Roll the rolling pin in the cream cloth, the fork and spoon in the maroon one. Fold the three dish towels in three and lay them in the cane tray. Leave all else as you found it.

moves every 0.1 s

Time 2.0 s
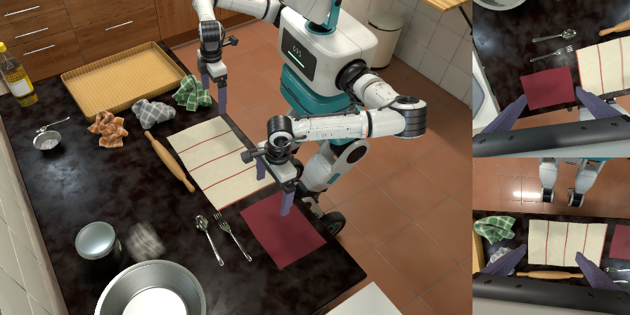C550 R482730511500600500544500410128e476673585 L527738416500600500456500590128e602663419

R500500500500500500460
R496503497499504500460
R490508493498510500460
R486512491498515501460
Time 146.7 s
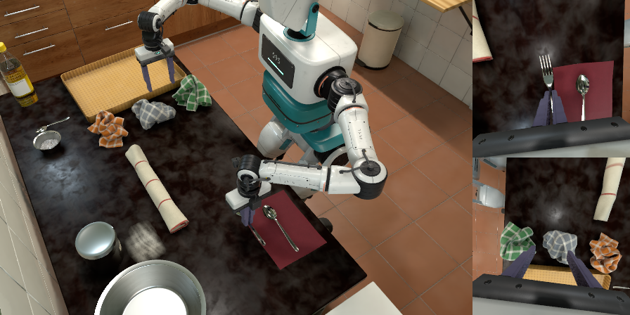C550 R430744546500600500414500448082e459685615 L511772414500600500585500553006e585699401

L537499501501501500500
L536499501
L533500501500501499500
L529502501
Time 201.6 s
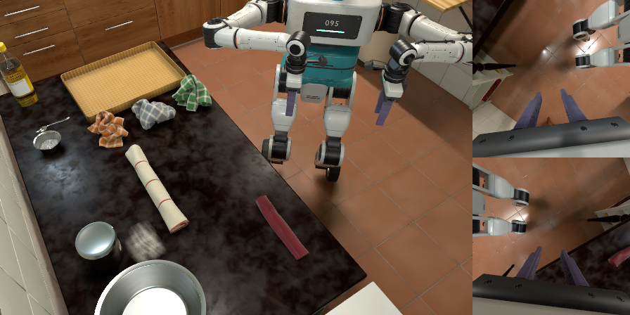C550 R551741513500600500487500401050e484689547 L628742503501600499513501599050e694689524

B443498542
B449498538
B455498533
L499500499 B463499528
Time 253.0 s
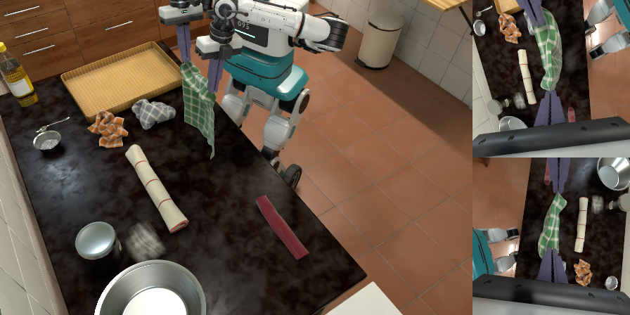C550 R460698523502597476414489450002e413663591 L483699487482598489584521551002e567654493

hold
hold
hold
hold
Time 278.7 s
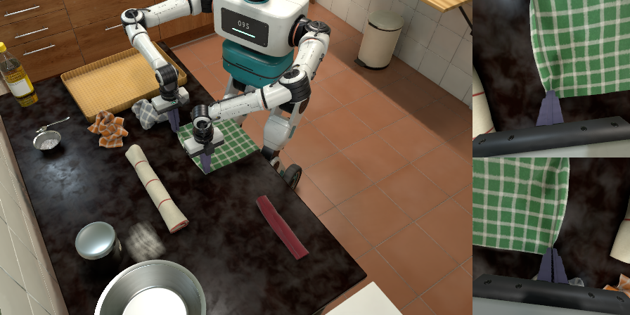C550 R442780524500600501415500448002e406703588 L474783474500600500585500552000e545693484

hold
hold
hold
hold
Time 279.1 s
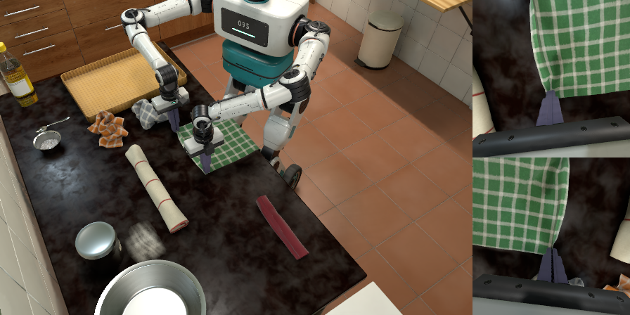C550 R442780524500600501415500448002e406703588 L474783474500600500585500552000e545693484

hold
hold
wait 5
L500494500
L501488500500501499500
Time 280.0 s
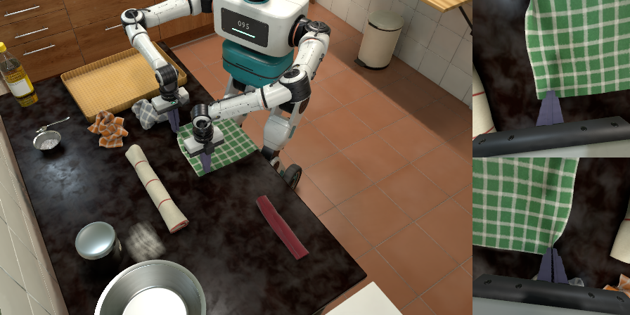C550 R442780524500600501415500448002e406703588 L474781474500600500585500552000e545692484

L500490500
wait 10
L500500500500500500540
L500500500500500500540
L500500500500500500540
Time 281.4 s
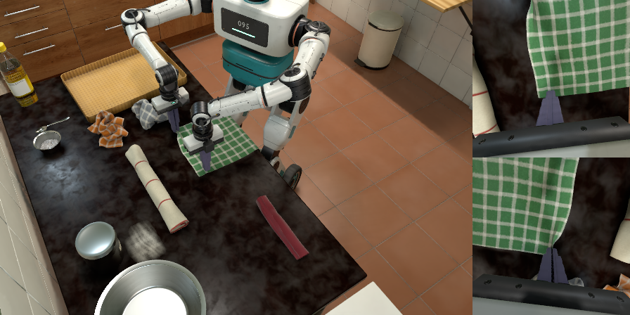C550 R442780524500600501415500448002e406703588 L474779474501600500586500551000e546691484

L500500500500500500540
L500500500500500500540
L500500500500500500533
hold
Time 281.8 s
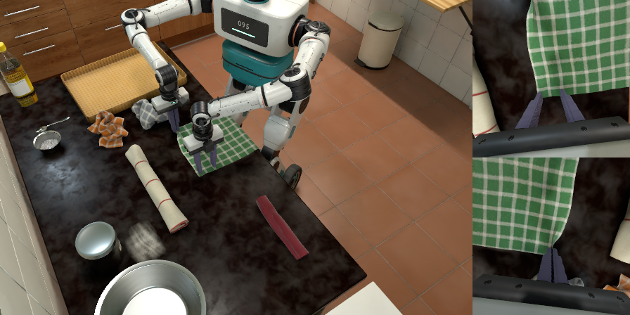C550 R442780524500600501415500448002e406703588 L474779474501600500586500551045e546691484

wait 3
L498503499
L496507498
L495508498500500501500
L495507497500499501500
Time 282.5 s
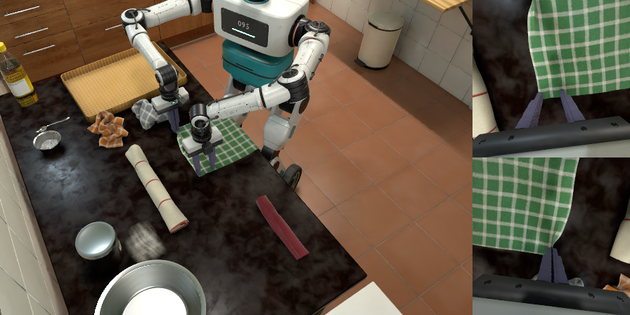C550 R442780524500600501415500448002e406703588 L473781473500600500586500552045e544693484

L498505498
hold
L500501500
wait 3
L500502500
hold
L500503500
hold
hold
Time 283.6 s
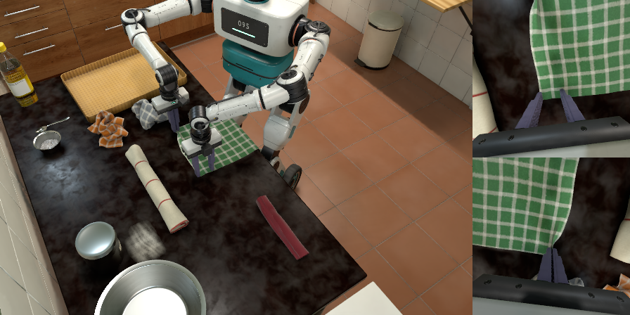C550 R442780524500600501415500448002e406703588 L472783473500600500585500552045e544694484

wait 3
L500503500500500500492
L501503500
L501503501
L502503501
L502503501500500500492
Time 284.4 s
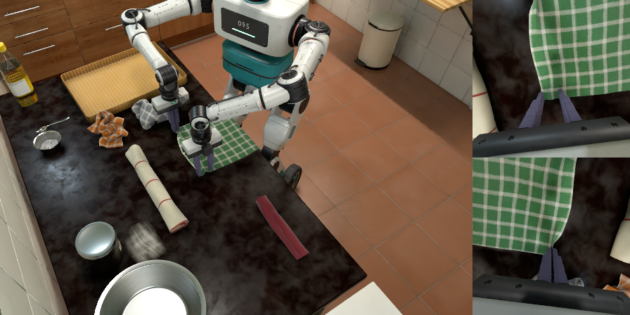C550 R442780524500600501415500448002e406703588 L473783473500600500585500552030e544694484

L502503501
L502503501501500500492
L503503501
L502503501500500500492
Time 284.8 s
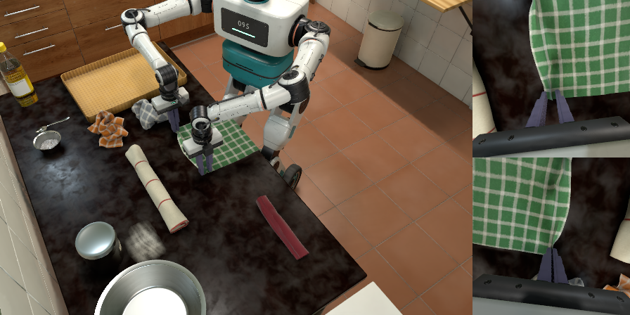C550 R442780524500600501415500448002e406703588 L473783474500600501585500552015e545694484

L502504501
L501504500500500500494
hold
L500504500500500500497
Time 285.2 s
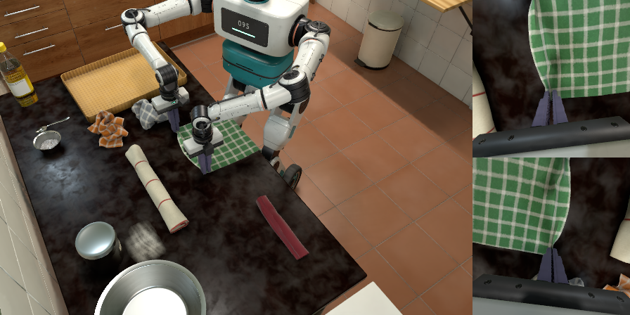C550 R442780524500600501415500448002e406703588 L473783474499600500585500552003e545694484

hold
L501504500500500500497
hold
hold
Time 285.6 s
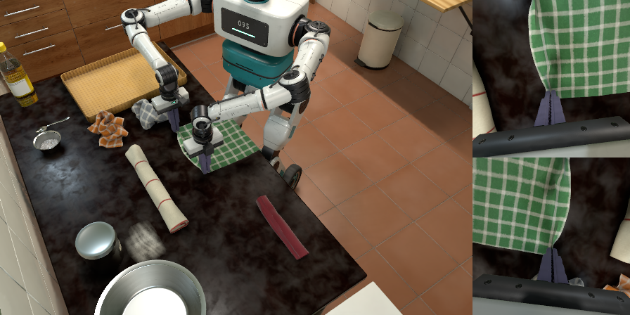C550 R442780524500600501415500448002e406703588 L473783474499600500585501552002e545694484

hold
hold
hold
hold
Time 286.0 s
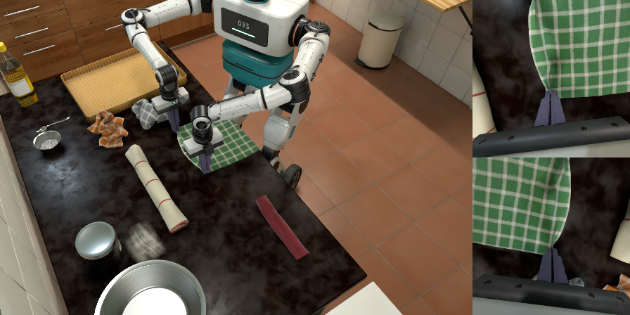C550 R442780524500600501415500448002e406703588 L473783474499600500585501552002e545694484

hold
hold
hold
hold
hold
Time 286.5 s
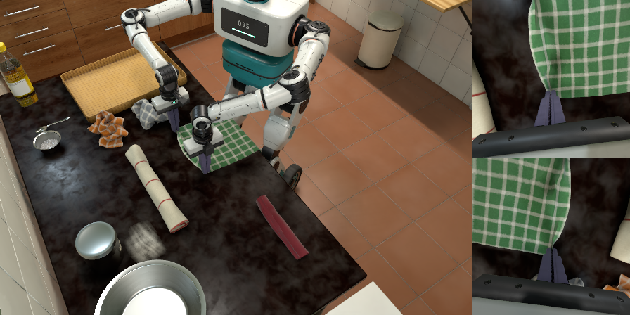C550 R442780524500600501415500448002e406703588 L473783474499600500585501552002e545694484

hold
hold
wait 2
R492498495 L498497498500501499500
R485496491499501500500 L494491496
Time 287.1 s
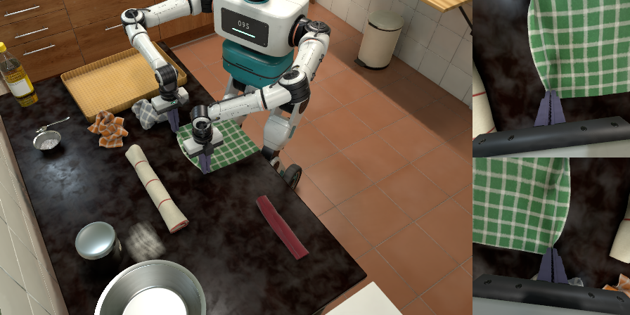C550 R441780523500600501415500448002e406703588 L473782474500600500586500552002e545693484

R482497489499501501500 L490491494499500501500
R482499489499500502500 L489496493498500503500
R482500488498500502500 L487500491497500504500
R482500488498500502500 L485501490497500504500
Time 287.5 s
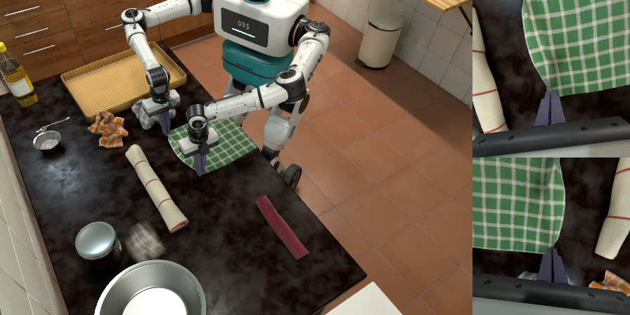C550 R433779518498600499414498448002e406702588 L468780470497600498585504552002e542694485

R482500489498500502500 L483500490497500504500
R482500489498500503500 L482500488497500504500
R481500488 L480500487497500504500
R482500489499500502500 L480500488498500504500
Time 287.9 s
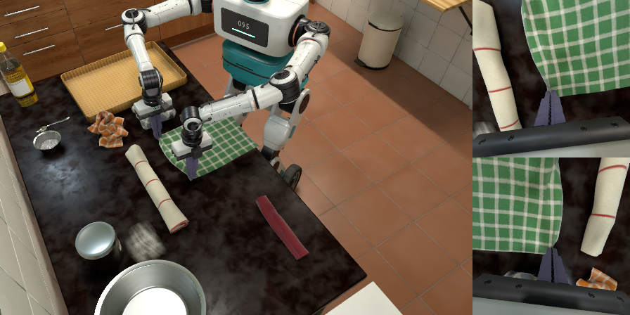C550 R425779513495600497415494448002e406702587 L460780465491599494585511552002e537696487

R489500494 L487500493
L496500497499500502500
L500500499499500501500
hold
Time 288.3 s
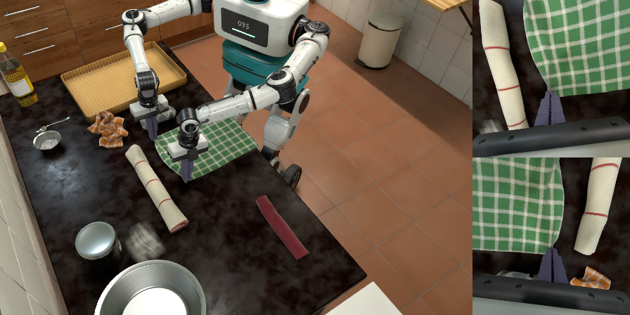C550 R422779512494600496415493448002e407702586 L457780463488599493585514551002e536697488

hold
hold
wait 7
R496493496499500503500 L495494497499500502500e499493501
R492485493497500505500 L491487494498500504500
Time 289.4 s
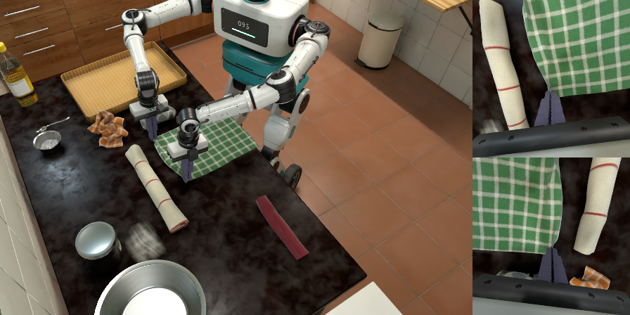C550 R422779511494600496415493449002e407702586 L457780463488599493585514551002e535696488

R493481494496500506500 L490483494497500504500
R494481496497500506500 L493484495497500504500
R496481497497500505500 L495484496498500504500
R498481498497500505500 L496483497498500503500
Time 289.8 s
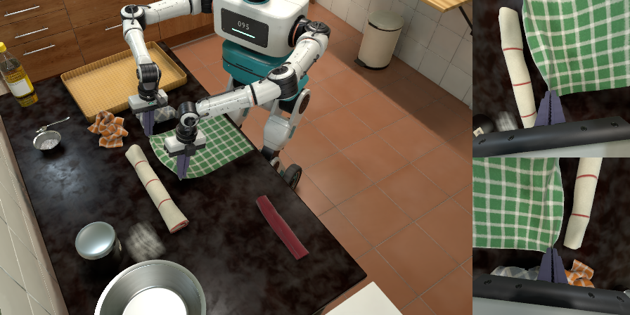C550 R419770509484598491416482449002e406697587 L453772461482598489584521550002e537692488

R499481500498500504500 L497483498498500503500
R499481500498500504500 L498483498498500503500
R500480499498500504500 L498483498499500503500
R500482499498500504500 L498484499499500502500
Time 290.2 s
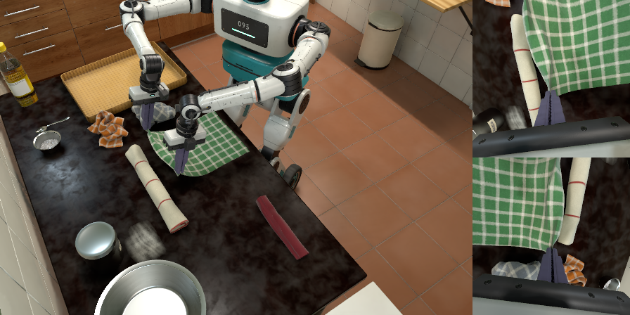C550 R418761509478597487417475450002e406693588 L452764460478597486583526550002e539689487

R500489500 L499490500
R500496500 L500497500
hold
hold
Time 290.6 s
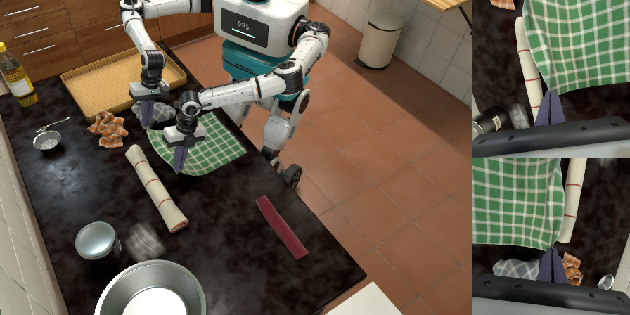C550 R418758509476596486418473450002e406692588 L452762460477596486582527550002e540687487

hold
hold
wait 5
R507500505498500502500 L505500503498500503500
R514499510496500505500 L510500507496500506500
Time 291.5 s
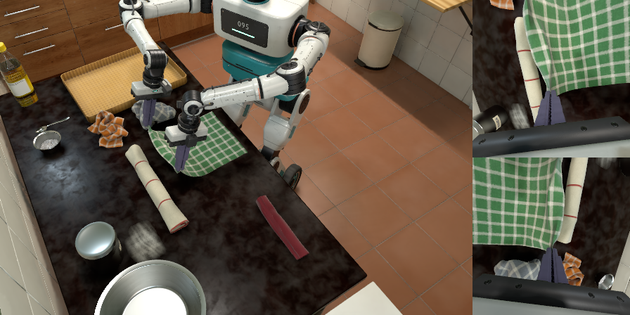C550 R420758510474595484418470451002e406691588 L453762461474595484582530549002e542687486

R516498511496500506500 L512500508496500507500e529489492
R516499511497500506500 L512501508497500506500e525491494
R515502511497500505500 L512504508497500506500
R515504511497500505500 L512506507497500506500
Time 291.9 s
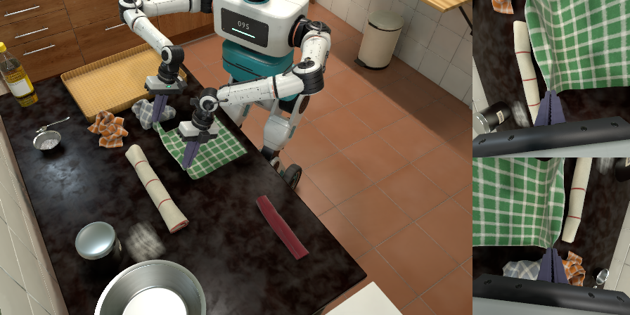C550 R427758515466592479422460452002e405690589 L459763464465591479578541547002e554684482

R515506510497500505500e503499495 L512507507498500505500
R515509510497500505500e504500493 L512509507497500505500
R515510510497500505500e504501493 L511509508497500505500
R514511509497500505500 L511509508497500504500
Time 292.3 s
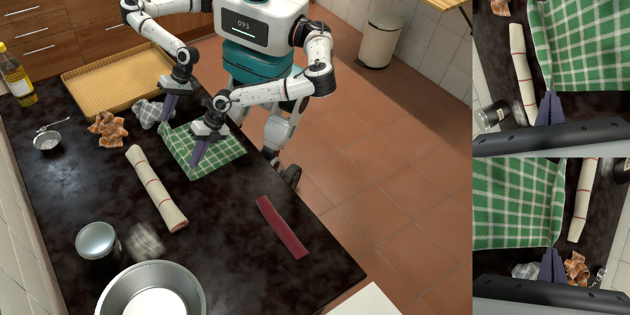C550 R433761519460588475425453454002e407690587 L463766467459588475575548546002e563684481

R513511508497500505500 L510509506497500504500
R513512509497500504500 L509509506497500505500
R513512509497500504500 L509510507498500505500
R513513509498500505500 L510510507498500504500
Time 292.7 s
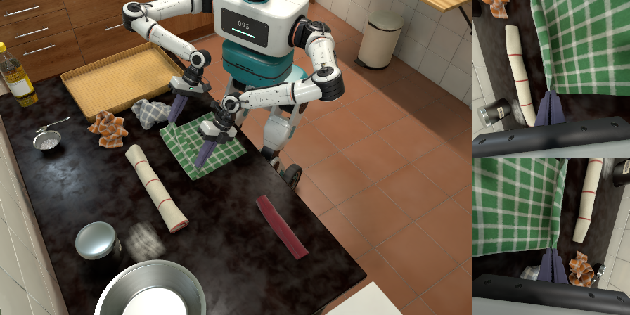C550 R439767522454584471428445457002e409693582 L467770470453583472571555544002e569687480

R512514508498500504500 L510510506497500504500
R512514508498500504500 L509511506497500504500
R511515507498500504500 L508511506498500504500
R510516506498500504500 L508511505498500504500
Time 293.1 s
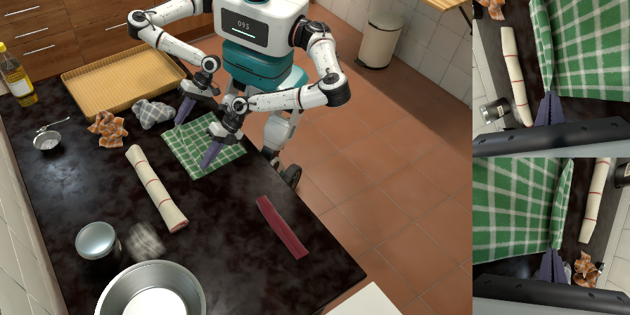C550 R445774526448579468433439459002e413698577 L472776473447579468567562541002e574692479

R509517506498500503500 L507511505498500503500
R507516505498500503500 L506511504498500503500
R504511503 L503507502
hold
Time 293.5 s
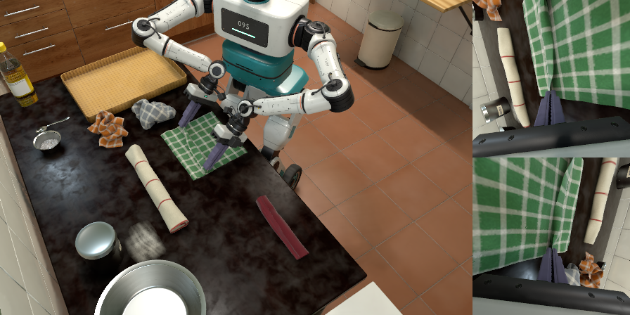C550 R447779528445576467435436460002e417703573 L474779474444576467565565540002e578697479

hold
L500500500
hold
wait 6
R500499500500500499516 L500499500501500498516
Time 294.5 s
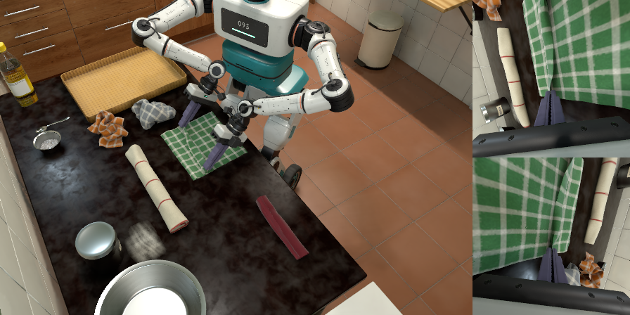C550 R447779528445577467435436460002e417703573 L474779474445576467565565540002e578697479

R501498501501500497500 L501498500502500496500
R500498501
R500499500501500499500 L500499500
hold
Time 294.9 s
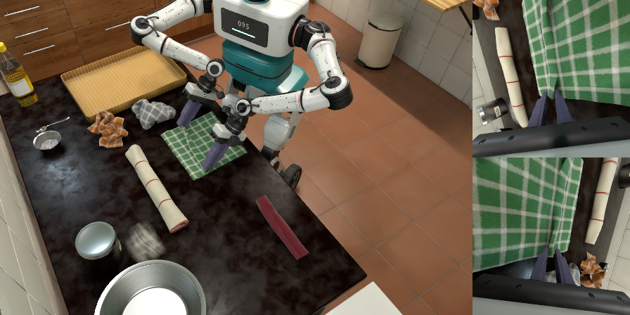C550 R447779528447579468433438459018e416702574 L474779474447579468567562541018e576695479

hold
hold
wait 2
R504501503503500495500 L506501504503500495500
R509502506507500490500 L512501508506500490500e491481501
